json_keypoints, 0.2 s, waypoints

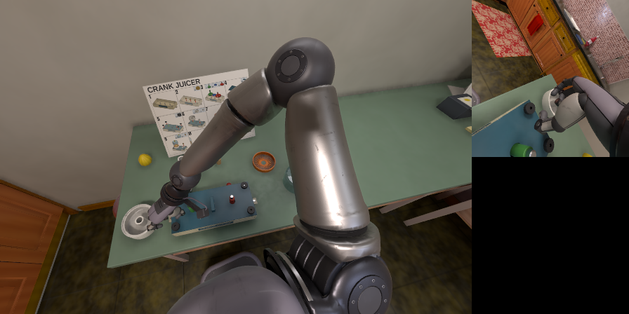R 309 103 117, 0 1 -100, -15 99 1, 23, tips 14 15 91, 13 64 92, 5 36 63, -8 34 55. Base. Head -22 55. Camera 118 -28 630, 53 -21 -82, -37 -93 0
{"arm": {"points": [309.1, 102.4, 236.8, 312.3, 82.2, 116.6, 306.0, 124.3, 116.9], "thumb": [13.5, 15.1, 91.0], "index": [13.3, 64.3, 92.4], "middle": [5.3, 36.2, 63.1], "ring": [-8.2, 34.0, 55.1]}, "base": [0.0, 0.0, 0.000], "head": [-0.383, 0.958]}

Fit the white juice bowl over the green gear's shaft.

{"arm": {"points": [308.6, 102.3, 236.0, 315.7, 53.3, 115.7, 301.6, 152.9, 116.3], "thumb": [14.1, -9.9, 103.3], "index": [18.9, 86.4, 104.9], "middle": [4.3, 84.3, 106.2], "ring": [-8.2, 34.2, 54.2]}, "base": [0.5, 0.0, 0.000], "head": [-0.381, 0.957]}
